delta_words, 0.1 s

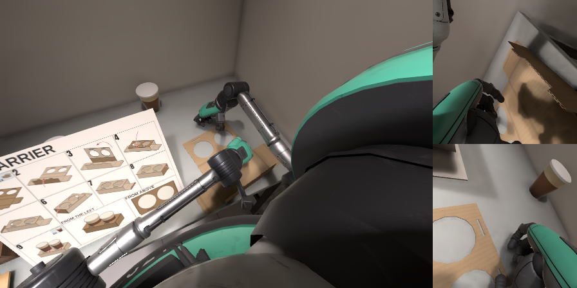R -7 577 461, 12 99 -4, -93 13 34, 28, tips 16 17 107, 16 77 108, 6 43 74, -10 40 66, -21 39 60. L 64 534 299, -29 87 39, -83 -3 -56, 47, tips 15 -4 123, 15 -90 124, 6 -43 74, -10 -40 66, -21 -39 59. Base. Head -36 54. Camera 593, 2 83 56, 100 -3 0

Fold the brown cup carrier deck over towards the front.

R right 0 open 1t500500500i500500500m500499500r500500500l500500501 L left 13 down 28 away 20 tipaway 0 close 1t499500500i500501500m500500499r500500500l500500500 B500500500
